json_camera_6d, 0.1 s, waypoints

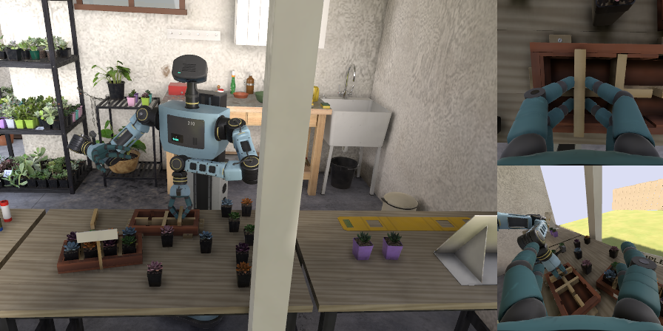R -529 -25 1507, 86 30 -42, -51 42 -75, 112, tips 19 -66 131, 19 66 131, -19 66 131, -19 -66 131. L -289 209 1607, -2 99 12, -100 0 -9, 9, tips 19 12 130, 19 -13 130, -19 -13 129, -19 12 129. Base. Camera 886, 5 -92 -39
{"right": {"position": [-0.529, -0.025, 1.507], "rotation": [0.051, -0.858, -0.512, -0.510, 0.418, -0.752], "gripper": 0.112, "thumb": [0.019, -0.066, 0.131], "index": [0.019, 0.066, 0.131], "middle": [-0.019, 0.066, 0.131], "ring": [-0.019, -0.066, 0.131]}, "left": {"position": [-0.289, 0.209, 1.607], "rotation": [0.092, 0.118, -0.989, -0.996, -0.005, -0.093], "gripper": 0.009, "thumb": [0.019, 0.012, 0.130], "index": [0.019, -0.013, 0.130], "middle": [-0.019, -0.013, 0.129], "ring": [-0.019, 0.012, 0.129]}, "base": [0.000, 0.000, 0.000]}

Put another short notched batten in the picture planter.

{"right": {"position": [-0.529, -0.025, 1.507], "rotation": [0.051, -0.858, -0.511, -0.510, 0.417, -0.752], "gripper": 0.112, "thumb": [0.019, -0.066, 0.131], "index": [0.019, 0.066, 0.131], "middle": [-0.019, 0.066, 0.131], "ring": [-0.019, -0.066, 0.131]}, "left": {"position": [-0.290, 0.217, 1.611], "rotation": [0.092, 0.090, -0.992, -0.996, -0.003, -0.093], "gripper": 0.000, "thumb": [0.019, -0.004, 0.123], "index": [0.019, 0.014, 0.115], "middle": [-0.019, 0.009, 0.118], "ring": [-0.019, -0.010, 0.118]}, "base": [0.000, 0.000, 0.000]}
